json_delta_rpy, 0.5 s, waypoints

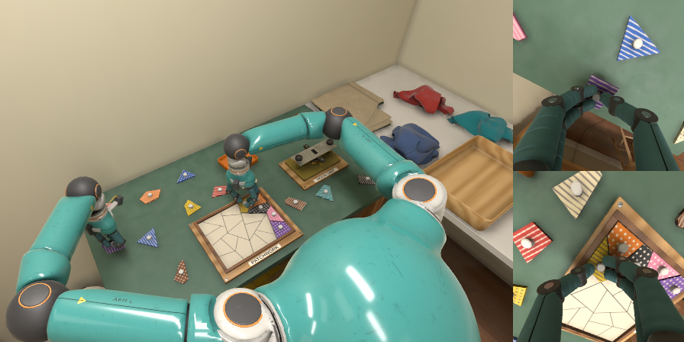R 490 -18 36, -4 -3 -100, -77 -63 5, 11, tips 0 -14 145, 12 13 146, -12 15 146. L 561 380 56, 4 2 -100, -89 -46 -5, 4, tips 0 11 144, 12 -10 146, -12 -11 146. Base. Camera -82 312 882, 57 -38 -73, -56 -83 -1

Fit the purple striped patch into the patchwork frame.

{"right": {"position": {"x": 13.2, "y": -22.1, "z": 23.5}, "rotation": {"roll": 0.0, "pitch": 0.0, "yaw": -2.4}, "grip": 0.12, "thumb": {"thumb_x": 0.0, "thumb_y": -2.5, "thumb_z": 0.0}, "index": {"index_x": 0.0, "index_y": 2.3, "index_z": 0.0}, "middle": {"middle_x": 0.0, "middle_y": 0.0, "middle_z": -0.1}}, "left": {"position": {"x": -28.8, "y": -34.9, "z": 9.4}, "rotation": {"roll": 0.0, "pitch": 0.0, "yaw": 23.5}, "grip": 0.00, "thumb": {"thumb_x": 0.0, "thumb_y": -3.3, "thumb_z": -1.4}, "index": {"index_x": 0.0, "index_y": 2.6, "index_z": -0.8}, "middle": {"middle_x": 0.0, "middle_y": 3.5, "middle_z": -1.3}}, "base": {"forward": -0.1, "left": 0.0, "turn_left": 0.0}}
